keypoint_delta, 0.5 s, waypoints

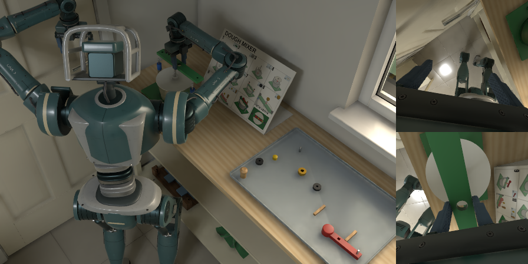R -88 1165 1505, 1 100 0, 75 0 66, 40. L -479 1026 1414, 0 100 0, 100 0 -9, 110. Base. Camera 2203, -1 73 69, 100 1 0

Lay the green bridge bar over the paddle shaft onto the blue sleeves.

R477510521529500528469500476 L500500499 B500500500
